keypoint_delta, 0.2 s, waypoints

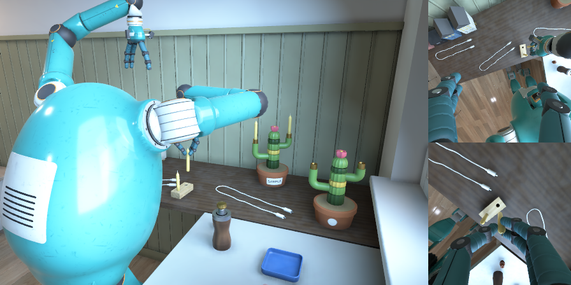R -113 400 1166, -1 100 0, 91 1 41, 3, tips 0 -11 145, 12 9 147, -12 9 147. L -302 63 1247, 0 100 0, 70 0 -71, 126, tips 0 75 145, 12 -74 147, -12 -74 147. Base. Camera 1319, 0 30 95, 100 1 0

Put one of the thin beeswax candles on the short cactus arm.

R631414438505500507499500493t500504498i500497499m500497499 L500499499501500502500499501 B500500500
